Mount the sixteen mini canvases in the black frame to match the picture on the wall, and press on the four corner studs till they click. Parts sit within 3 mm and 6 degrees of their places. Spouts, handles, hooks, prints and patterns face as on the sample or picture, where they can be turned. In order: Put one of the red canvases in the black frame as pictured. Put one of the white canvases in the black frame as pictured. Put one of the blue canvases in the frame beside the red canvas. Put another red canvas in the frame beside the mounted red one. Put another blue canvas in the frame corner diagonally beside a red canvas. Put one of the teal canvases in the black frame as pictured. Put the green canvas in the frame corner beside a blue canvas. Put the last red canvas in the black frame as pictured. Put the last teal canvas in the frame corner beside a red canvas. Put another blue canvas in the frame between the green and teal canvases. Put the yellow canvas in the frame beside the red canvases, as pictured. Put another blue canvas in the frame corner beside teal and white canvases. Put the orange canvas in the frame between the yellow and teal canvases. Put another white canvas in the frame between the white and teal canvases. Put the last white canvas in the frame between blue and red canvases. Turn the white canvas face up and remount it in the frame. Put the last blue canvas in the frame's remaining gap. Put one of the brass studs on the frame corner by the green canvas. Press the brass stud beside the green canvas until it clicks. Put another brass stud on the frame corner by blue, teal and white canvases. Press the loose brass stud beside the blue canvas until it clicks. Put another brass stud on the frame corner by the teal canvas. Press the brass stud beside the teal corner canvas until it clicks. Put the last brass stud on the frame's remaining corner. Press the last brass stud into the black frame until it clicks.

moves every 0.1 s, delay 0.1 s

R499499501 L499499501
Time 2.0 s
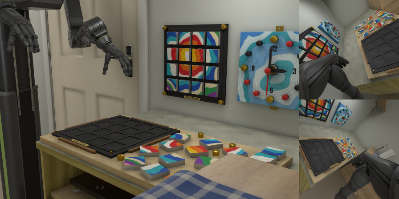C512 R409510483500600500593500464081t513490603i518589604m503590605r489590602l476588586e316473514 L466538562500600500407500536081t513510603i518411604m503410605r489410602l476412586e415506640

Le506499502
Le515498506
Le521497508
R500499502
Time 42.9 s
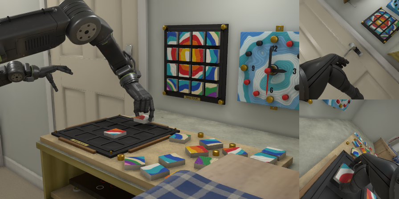C512 R495569510500600500573500432030t513511604i513568606m505537553r491536547l482535543e454491462 L404552601559571539441571461081t513510603i518411604m503410605r489410602l476412586e294556554

hold
hold
R500500497
hold
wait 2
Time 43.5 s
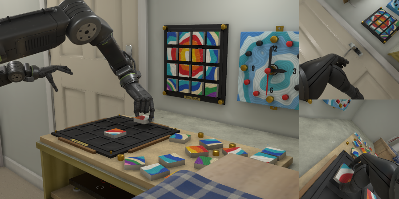C512 R495569510500600500574500432030t513511604i513568606m505537553r491536547l482535543e455491462 L404552601559571539441571461081t513510603i518411604m503410605r489410602l476412586e294556554

hold
R499507499500499500500
R499513499
R499515500
R499512499t500510499i500490499
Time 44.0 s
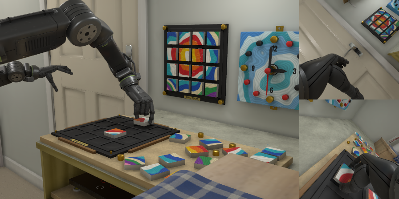C512 R495572510500600500574500433030t513511604i513568606m505537553r491536547l482535543e455493462 L404552601559571539441571461081t513510603i518411604m503410605r489410602l476412586e294556554

R499507499t500503500i500497500
Rt500499500i500501500
Rt500499500
R500501499t500498500i500502500
hold
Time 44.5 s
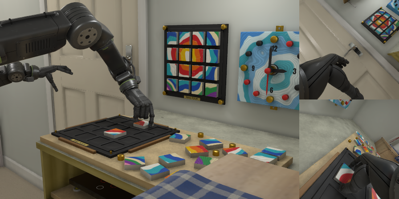C512 R495574510500600500574500433033t513508605i512570605m505537553r491536547l482535543e455495462 L404552601559571539441571461081t513510603i518411604m503410605r489410602l476412586e294556554

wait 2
R500488499i501502500
R500476498501499501500
R503471495502494502500t500499500i501500500m500499502r500500501l500500501
R506474491504488505500t500496500i500502500m500500505r500497503l501498502e506477478
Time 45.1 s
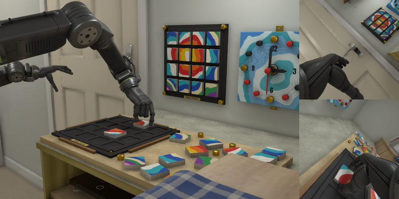C512 R495570510500600500575500433034t513508605i513572606m505537553r491536547l482535543e455491460 L404552601559571539441571461081t513510603i518411604m503410605r489410602l476412586e294556554

R512481485506479508500m500499506r500498505l500498504e513479464
R518487481507470512500i499502500m500500505r500499503l500499503e522490450
R522492477507463514500m500500504r500500502e526500441
R525496475506458515500m500500503r500500502l501500501e527513439
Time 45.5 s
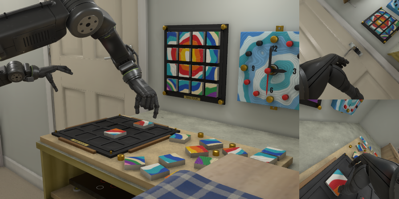C512 R499564506490599505588511453038t513504605i513574606m505536559r492534551l482533547e461487447 L404552601559571538441571461081t513510603i518411604m503410605r489410602l476412586e294556554

R526498474504456513500l501500501e523519443
R526499474502455510500r500500502l500500501
R525499474501455506500m500500501r500500502l500500501
R525499474501455501500l500500501
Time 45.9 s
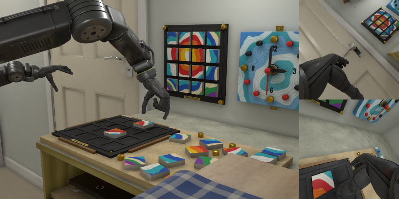C512 R506564499474597499597526499039t513504605i512574606m505536562r492534553l482533548e467492430 L404552601559571539441571461081t513510603i518411604m503410605r489410602l476412586e294556554

R524499473502455497500r500500502l500500501
R523499473503455493500l500500501e504512460
R523499473506454490500e502512458
R522500473509455488500l501500501
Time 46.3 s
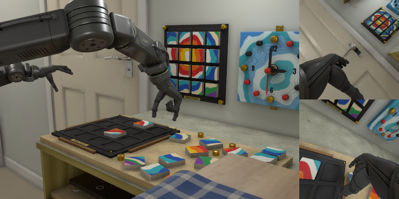C512 R513563492478597490588524540039t513504605i512574606m505536562r492534555l482533549e469495421 L404552601559571539441571461081t513510603i518411604m503410605r489410602l476412586e294556554

R520504474511459488500
R517509477511464489500
R514517481510472491500
R510521486507481493500
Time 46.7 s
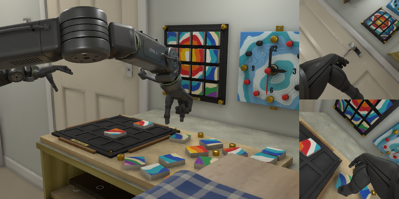C512 R521565483495600495560507580039t513504605i512574606m505536562r492534556l482533550e469504405 L404552601559571539441571461081t513510603i518411604m503410605r489410602l476412586e294556554

R506518492505489495500
hold
hold
hold
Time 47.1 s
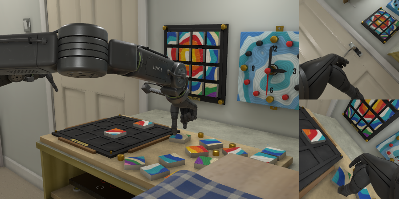C512 R524571481500600500549500587039t513504605i512574606m505536562r492534556l482533550e469508403 L404552601559571539441571461081t513510603i518411604m503410605r489410602l476412586e294556554

hold
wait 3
R498499500
hold
hold
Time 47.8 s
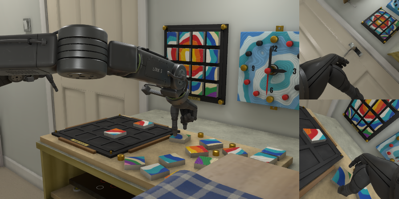C512 R523571481500600500549500587039t513504605i512574606m505536562r492534556l482533550e469508403 L404552601559571539441571461081t513510603i518411604m503410605r489410602l476412586e294556554

hold
R499505500
R499511500
R499514500
R500512500t500502500i500498500
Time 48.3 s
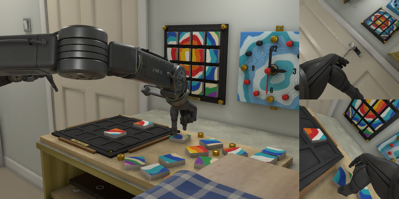C512 R523573481500600500549500587039t513504605i512574606m505536562r492534556l482533550e469509403 L404552601559571539441571461081t513510603i518411604m503410605r489410602l476412586e294556554

R500508500t500504500i500496500
R500505500t500504500i500496500
Rt500504500i500496500
R499501499t500504500i500496500
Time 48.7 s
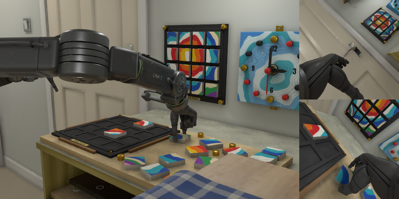C512 R524576481500600500549500587034t513507605i513571606m505536562r492534556l482533550e470511404 L404552601559571539441571461081t513510603i518411604m503410605r489410602l476412586e294556554

Rt500504500i500496500
Rt500501500i500499500
Rt500505500i500494500m500500499r500500499
Rt500509499i501489499m500500497r500500497l500500498
R499498499t501512499i502487498
R499490499m500500497
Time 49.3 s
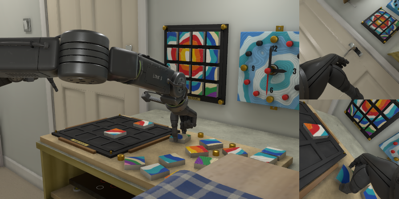C512 R523576481500600500549500587030t513509604i513567605m505536560r492534553l482533548e470511404 L404552601559571539441571461081t513510603i518411604m503410605r489410602l476412586e294556554

R498480499t501513499i501487498m500500497r500500498l501500498e499489498
R493470499500505500500r500500498e497480493
R485466498500512501500m500500497r500500498l501500498e495473489
R474469497499521501500
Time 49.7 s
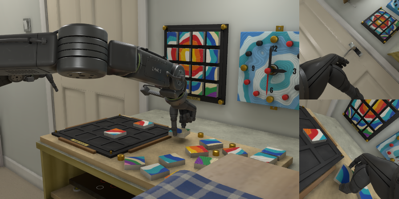C512 R522569481500600500553500585030t513509605i513567605m505536557r492533551l483533546e469506402 L404552601559571539441571461081t513510603i518411604m503410605r489410602l476412586e294556554

R464476496499530501500m500500497r500500498l500500498
R455485495500537500500
R450492495500542500500
R448496495501545499500m500501499r500501498l500501499
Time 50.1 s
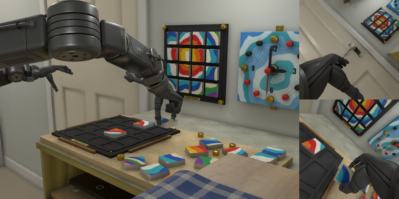C512 R509563480499600499579502561030t513509605i513567605m505536554r492533550l482533544e466497397 L404552601559571539441571461081t513510603i518411604m503410605r489410602l476412586e294556554

R448497495501546499500
R448498495501546498500e503489521
R447498495500546499500e504484532
R446499495500546500500e500470545
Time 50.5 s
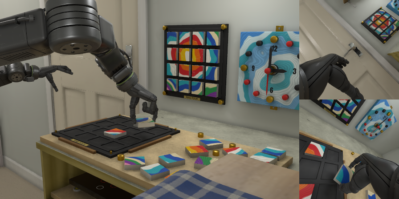C512 R493562478499600501599501516030t513509605i513567605m505537553r492534548l482534544e467494402 L404552601559571539441571461081t513510603i518411604m503410605r489410602l476412586e294556554

R446500494499546500500e493454558
R446500493499546500500e483444568
R447500492498546500500e477446570
R452503492498543500500e476458565
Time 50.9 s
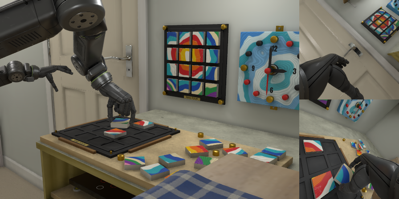C512 R476563477499600502595501467030t513509605i513567605m505537553r492534548l482534544e463479420 L404552601559571539441571461081t513510603i518411604m503410605r489410602l476412586e294556554

R458508492498538500500e477471558
R467515494498529500500e481483549
R476519495499521500500e485492541
R485516497e490498528
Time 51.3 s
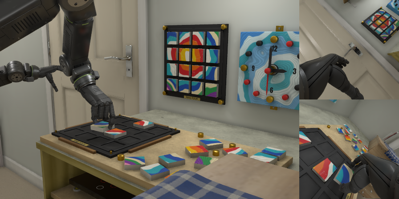C512 R465566475500600501579500439030t513509605i513567605m505537553r492534548l482534544e458472433 L404552601559571539441571461081t513510603i518411604m503410605r489410602l476412586e294556554

hold
hold
R499501499500501501500
hold
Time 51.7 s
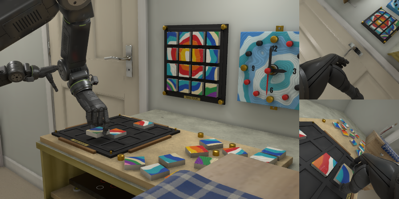C512 R463569475500600500574500433030t513509605i513567605m505537553r492534548l482534544e455471440 L404552601559571539441571461081t513510603i518411604m503410605r489410602l476412586e294556554

hold
R500507499e498501508
R500513499500501500500e499504512
R501515499
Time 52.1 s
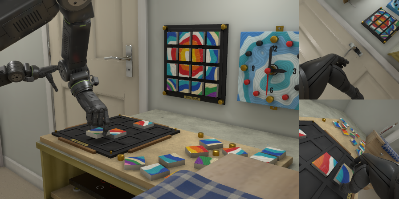C512 R463571475500600500574500432030t513509605i513567605m505537553r492534548l482534544e455472442 L404552601559571539441571461081t513510603i518411604m503410605r489410602l476412586e294556554

R500512499t501510499i501491499r500501499l500501499
R500508499t500503500i500497500r500501500l500501500
Rt500499500i500501500r500499500l500500501
Rt500499500i500501500r500499500l500499501
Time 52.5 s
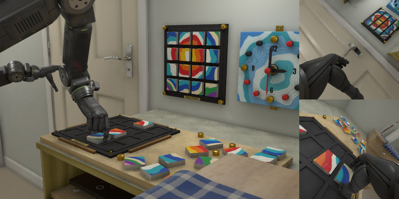C512 R463574475500600500573500432032t513508605i512568605m505537553r492535548l482535544e456473444 L404552601559571539441571461081t513510603i518411604m503410605r489410602l476412586e294556554

Rt500498500i500502500l500499500
R500500499t500498500i500502500
Rt500497500i500503500
Ri500503500
Rt500499500i500503500
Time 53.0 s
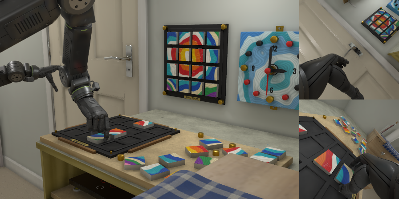C512 R463574475500600500573500432037t513505605i512571605m505537553r492534548l482534544e456473444 L404552601559571539441571461081t513510603i518411604m503410605r489410602l476412586e294556554

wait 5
R500500498
hold
R501500498
hold
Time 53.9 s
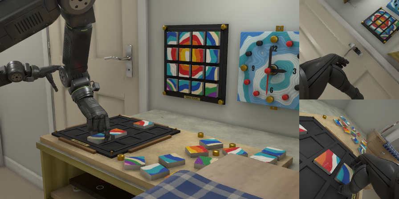C512 R463574475500600500573500432038t513505605i512572605m505537553r492534548l482534544e456473444 L404552601559571539441571461081t513510603i518411604m503410605r489410602l476412586e294556554

hold
Ri500499500
hold
R499499499
R499490499
R500481498
R507475493502500502500t500501500i500501500m500499504r500500502l501499503
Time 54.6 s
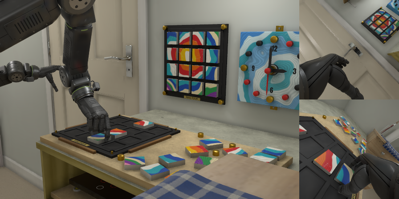C512 R463573475500600500573500432037t513505605i512572605m505537553r492534548l482534544e455472443 L404552601559571539441571461081t513510603i518411604m503410605r489410602l476412586e294556554

R515475486503501503500t500499500i500503500m500500505r500501504
R527479477506501506500m500500505r500500504
R538484469508502508500m500500505l500500503
R547490463509502509500r499500502l500500503e515515423
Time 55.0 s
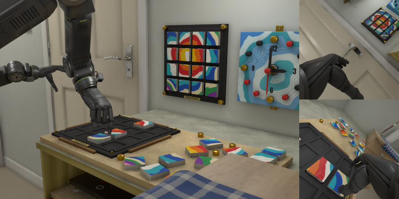C512 R469565471496600504573506431039t513504605i512574605m505537559r492534552l482533547e457469428 L404552601559571538441571461081t513510603i518411604m503410605r489410602l476412586e294556554

R553495458509502509500m500500503e515528419
R556499455509502509500r500500502e512535422
R557500454508503507500l500500501e506535432
R556501454506503506500r500500502e502532445
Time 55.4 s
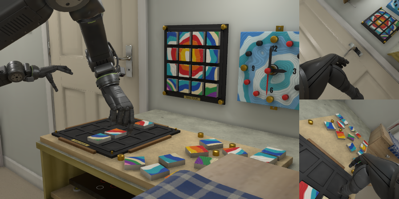C512 R485563459485598514570521431039t513504605i512575605m505537562r492534554l482533549e461478403 L404552601559571539441571461081t513510603i518411604m503410605r489410602l476412586e294556554

R556501454505503504500
R556501455503503502500
R556500455501503500500
R556499456498502498500e502519487
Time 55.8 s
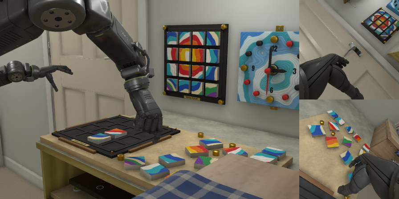C512 R501563447481596520566528430039t513504605i512575605m505537562r492534555l482533550e461484393 L404552601559571539441571461081t513510603i518411604m503410605r489410602l476412586e294556554

R556499456496502496500e504520492
R555499457494503494500
R555499457492503492500e507518503
R555499457491503491500e508516508
